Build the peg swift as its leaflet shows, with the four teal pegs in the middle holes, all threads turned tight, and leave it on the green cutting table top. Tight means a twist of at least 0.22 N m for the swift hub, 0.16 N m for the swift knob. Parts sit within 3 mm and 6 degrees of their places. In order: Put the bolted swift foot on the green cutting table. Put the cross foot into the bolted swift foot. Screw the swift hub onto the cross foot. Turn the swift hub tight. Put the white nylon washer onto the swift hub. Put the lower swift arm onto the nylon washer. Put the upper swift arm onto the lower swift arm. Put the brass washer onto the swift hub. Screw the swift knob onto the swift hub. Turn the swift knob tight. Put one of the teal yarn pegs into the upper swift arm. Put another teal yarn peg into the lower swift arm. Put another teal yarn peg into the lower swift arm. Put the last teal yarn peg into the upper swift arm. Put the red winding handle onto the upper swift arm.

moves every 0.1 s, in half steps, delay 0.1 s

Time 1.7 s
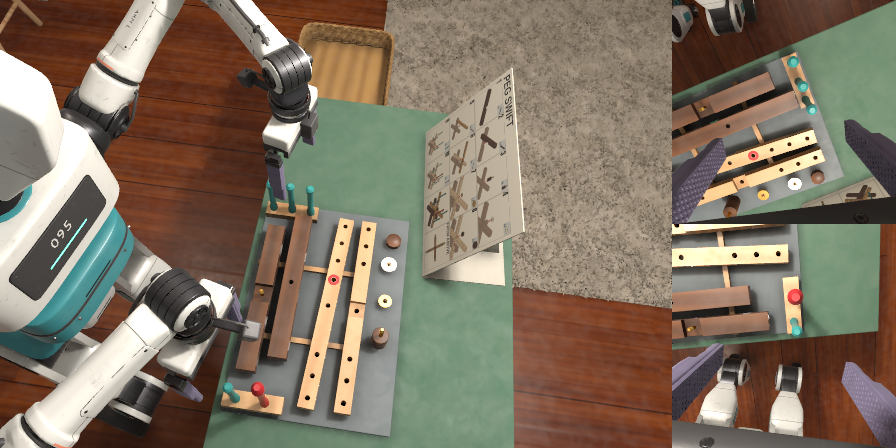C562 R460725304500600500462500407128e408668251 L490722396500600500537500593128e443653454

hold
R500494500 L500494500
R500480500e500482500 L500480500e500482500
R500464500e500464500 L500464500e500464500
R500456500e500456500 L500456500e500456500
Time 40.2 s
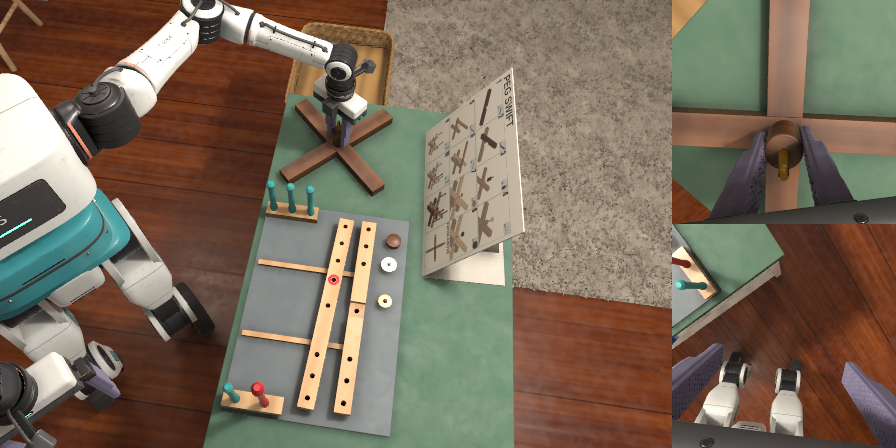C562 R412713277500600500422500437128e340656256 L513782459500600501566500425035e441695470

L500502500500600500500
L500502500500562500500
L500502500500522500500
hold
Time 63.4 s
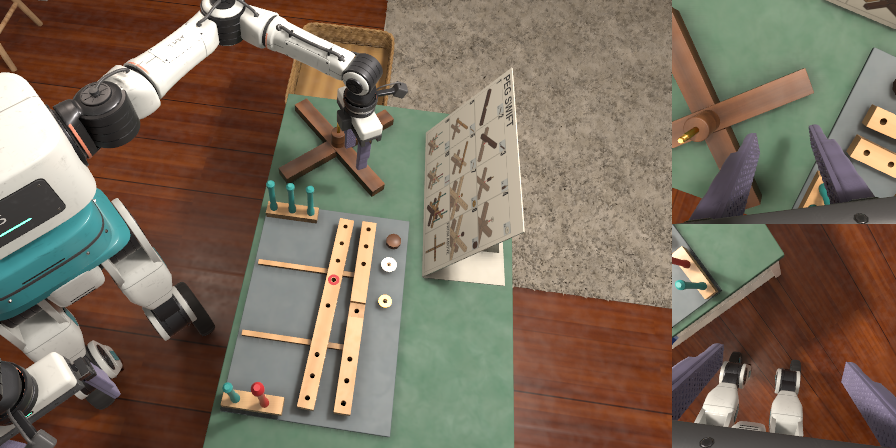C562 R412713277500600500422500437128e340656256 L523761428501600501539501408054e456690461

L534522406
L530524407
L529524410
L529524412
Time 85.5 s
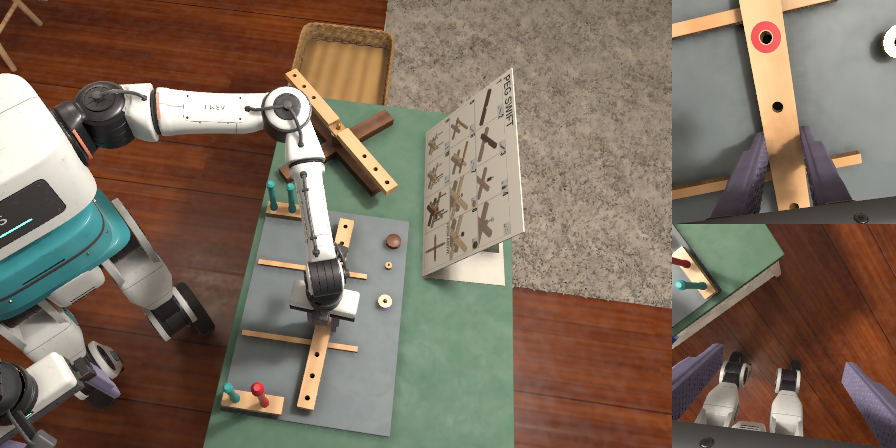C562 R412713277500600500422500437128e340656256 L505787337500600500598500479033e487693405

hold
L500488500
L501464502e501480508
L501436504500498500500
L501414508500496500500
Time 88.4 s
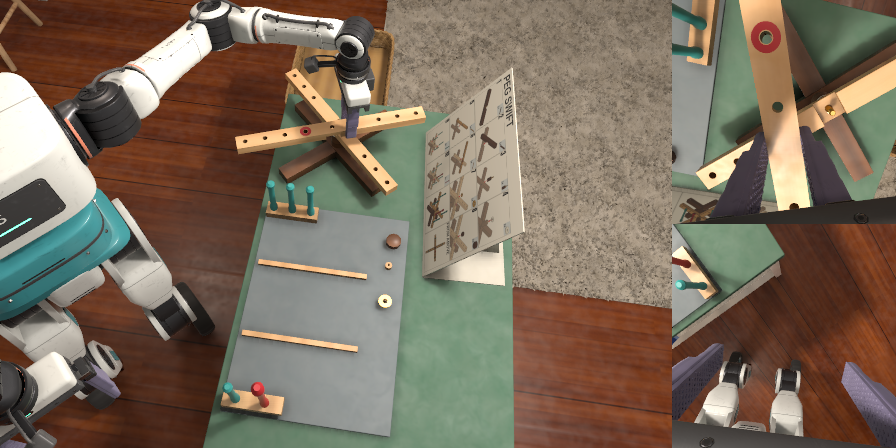C562 R412713277500600500422500437128e340656256 L518752446500600499474501597033e447697466

L509524575500460500500
L509532569500462500500
L507538552502472499500
L503542528502486499500
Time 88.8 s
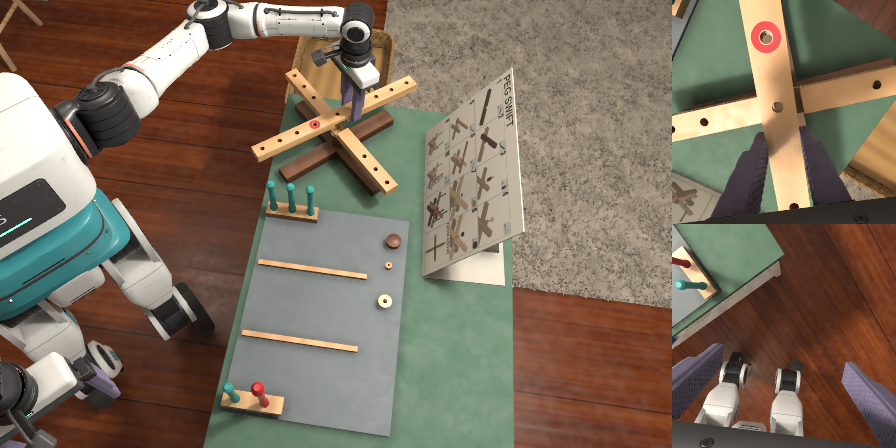C562 R412713277500600500422500437128e340656256 L520759462500600499447501585033e446697467

L501532510500494500500
L501514502
hold
hold
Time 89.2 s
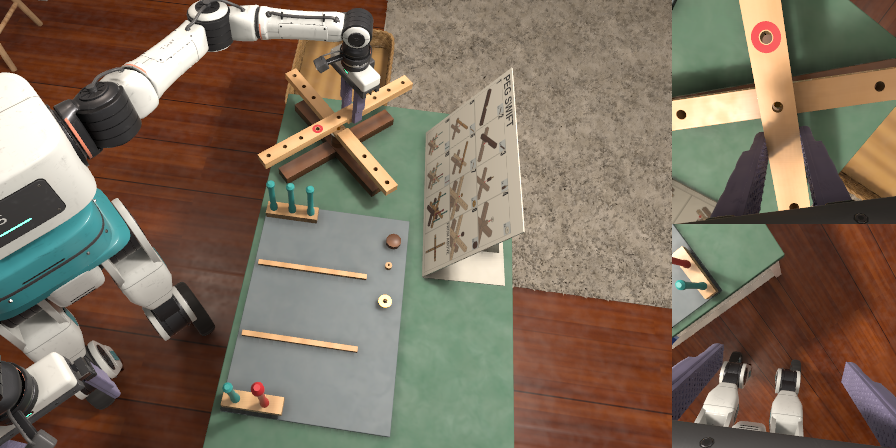C562 R412713277500600500422500437128e340656256 L521764465500600499443501582033e445698467

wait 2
L500504500
L499510498501502502500
L499516498
L499518498
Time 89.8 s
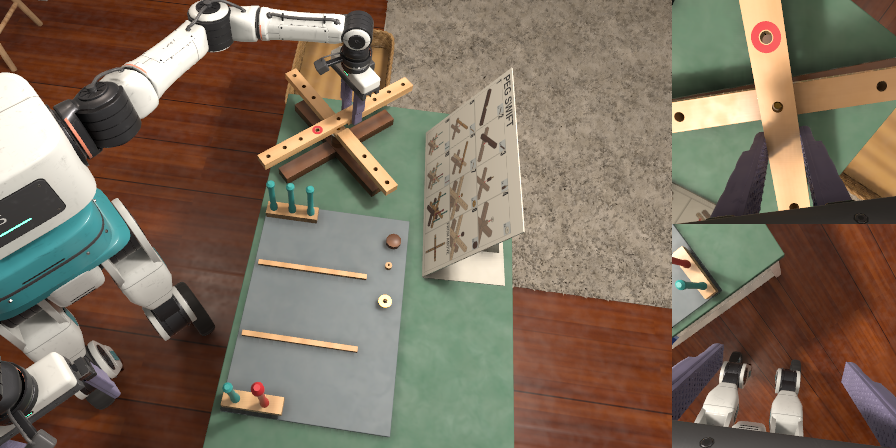C562 R412713277500600500422500437128e340656256 L521766465500600500444500583033e446698467

L500518500
L500518500e497512499
L500518500
L500518500
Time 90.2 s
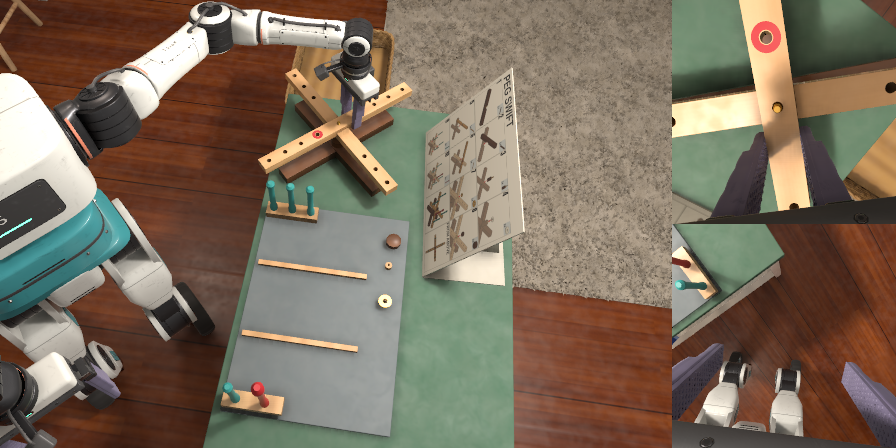C562 R412713277500600500422500437128e340656256 L521771465500600500444500583033e446700467

L500510500
L499502498
hold
hold
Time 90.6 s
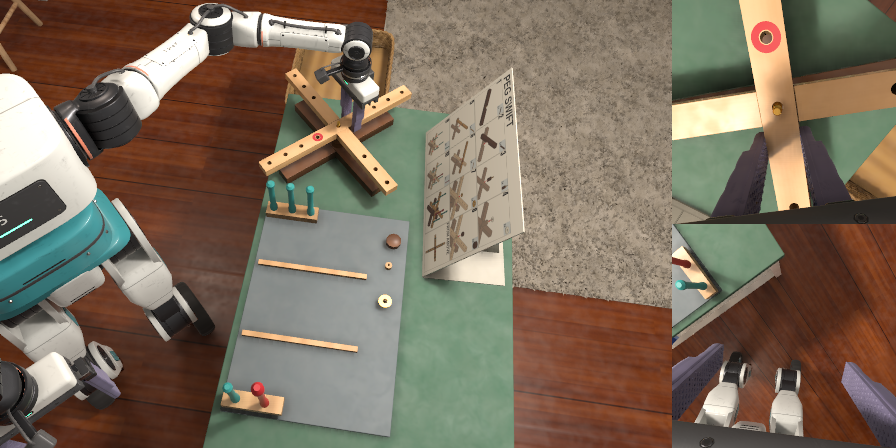C562 R412713277500600500422500437128e340656256 L521773465499600500444500583033e446700467

L500500500500500500517
hold
hold
hold
L500498500
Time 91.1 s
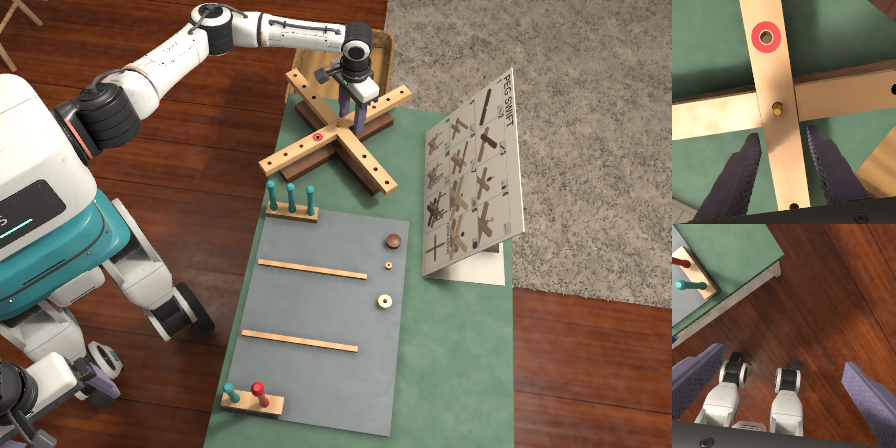C562 R412713277500600500422500437128e340656256 L521773465500600500444500583050e446700467

L500480500
L499458496
L501436485
L505428466
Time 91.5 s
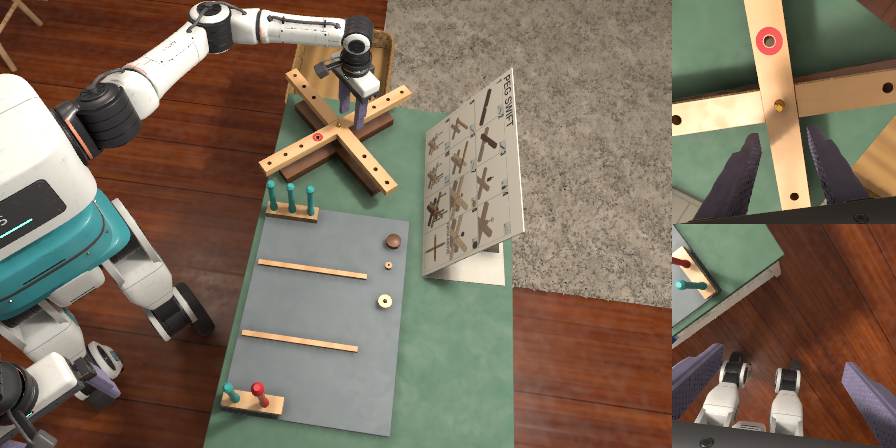C562 R412713277500600500422500437128e340656256 L521766464500600500444500583050e446699467

L510450435500498500500
L514484411
L516506399e531498481
L516516397500498500500e535496478
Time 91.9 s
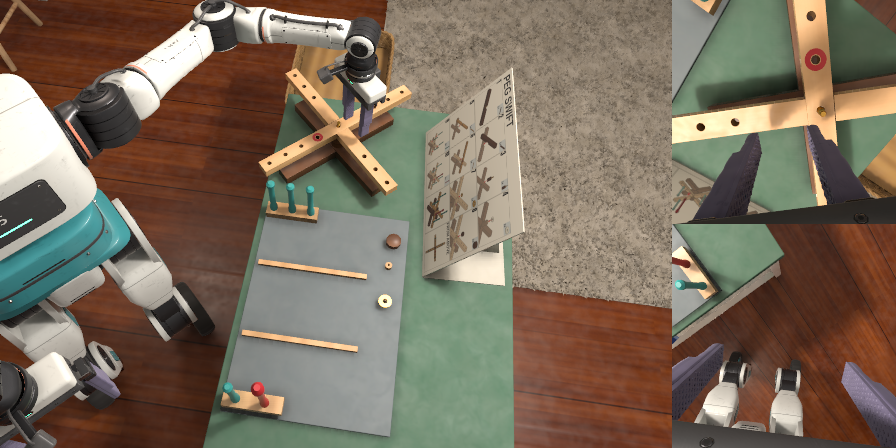C562 R412713277500600500422500437128e340656256 L523758448500600500443500582050e449697465

L516518397e538490474
L516518397e542490469
L516518399498498501500
L516516399
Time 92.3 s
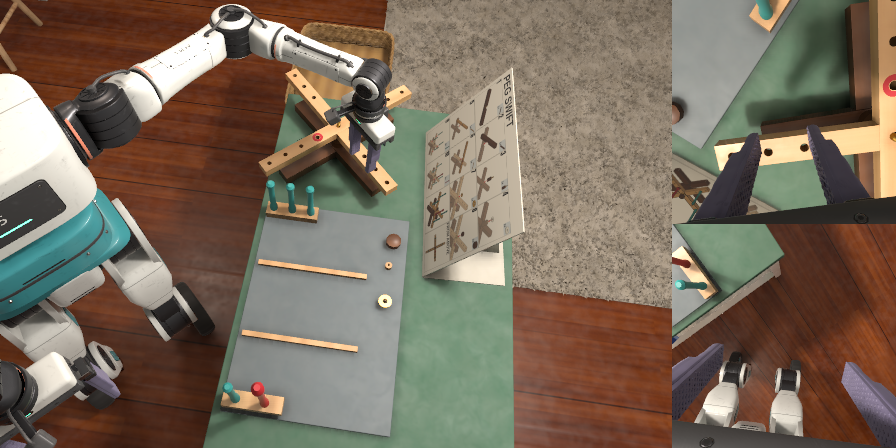C562 R412713277500600500422500437128e340656256 L527762425500600500442500581050e458695459

L515518400
L516518399498498501500
L516518399
L515516402499498498500
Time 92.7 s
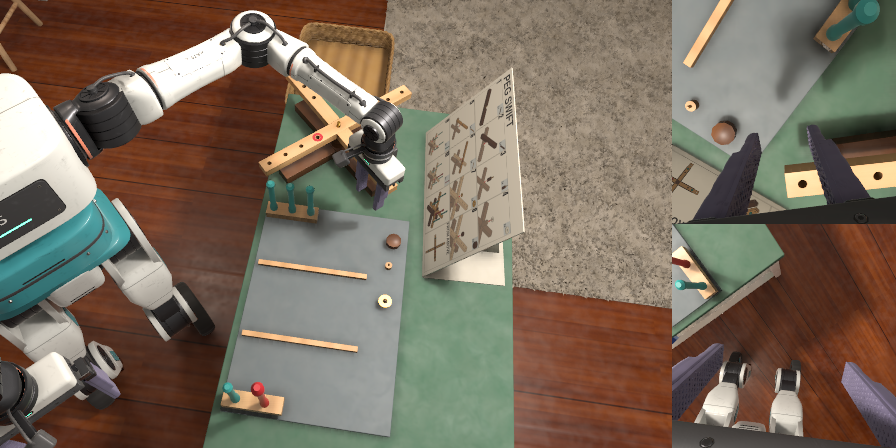C562 R412713277500600500422500437128e340656256 L531766403499600500440499580050e470690449

L514518404
L515518406
L515518408497498499500
L514516411e532490421
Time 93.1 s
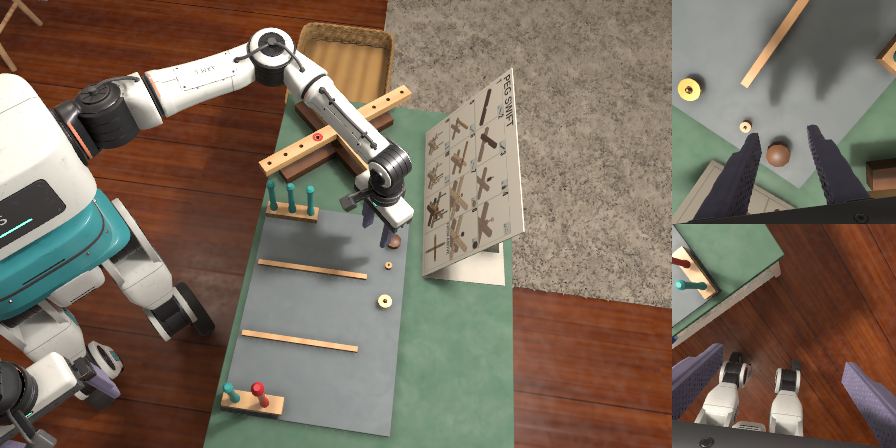C562 R412713277500600500422500437128e340656256 L534770382500600500440499580050e479686433

L515516413e527488419
L515516415499498498500e522500421
L513520420e517508420
L510522425
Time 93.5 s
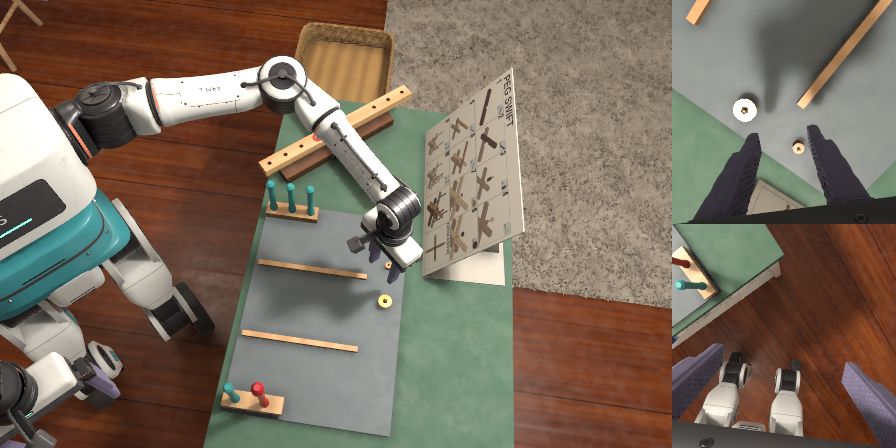C562 R412713277500600500422500437128e340656256 L537774362500600500438500579050e486685415

L508524442
L507526464
L502516482
L501504496
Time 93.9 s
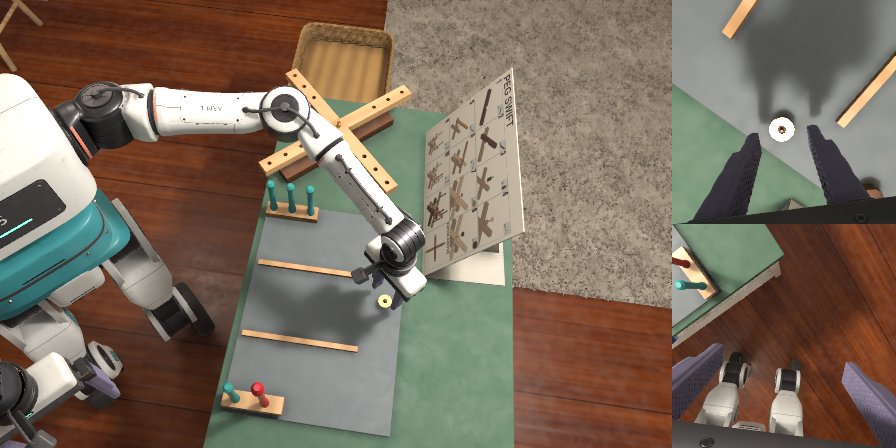C562 R412713277500600500422500437128e340656256 L539779351500600500438500579050e487688401

hold
hold
hold
hold
L500514500
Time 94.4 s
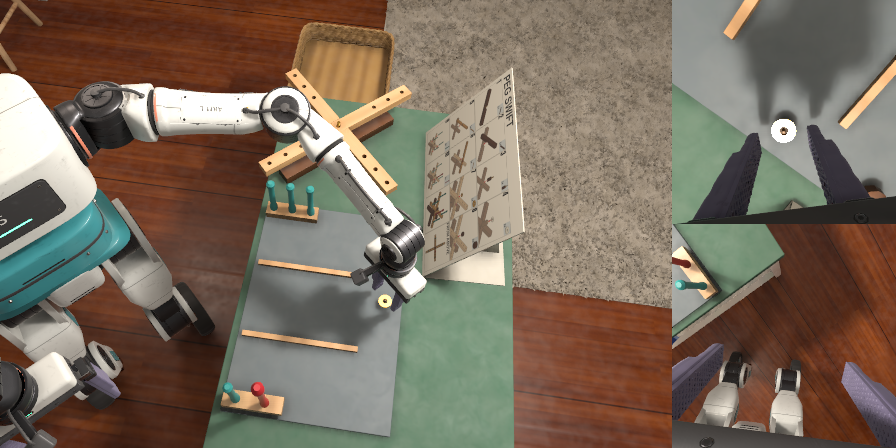C562 R412713277500600500422500437128e340656256 L539779351500600500438500579050e487688401

L499528498500498500500
L499534498
L500532500
L500520500
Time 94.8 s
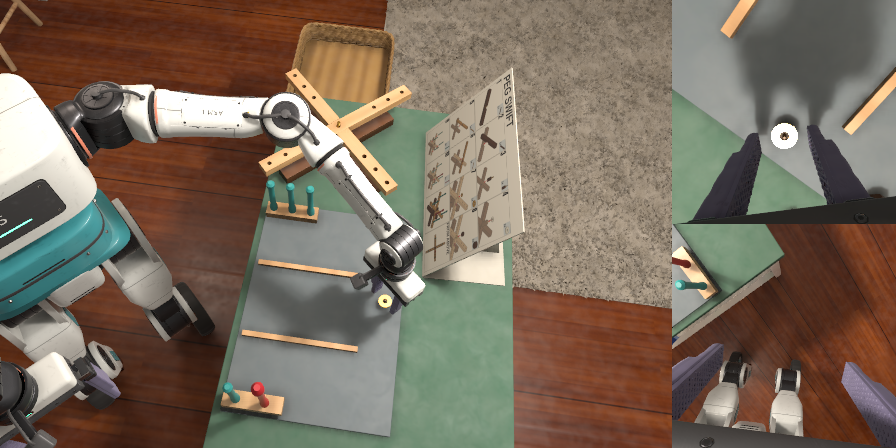C562 R412713277500600500422500437128e340656256 L539784351500600500438500578050e487691399

L500506500
L500500500
hold
L500500500500500500460
L500500500500500500460
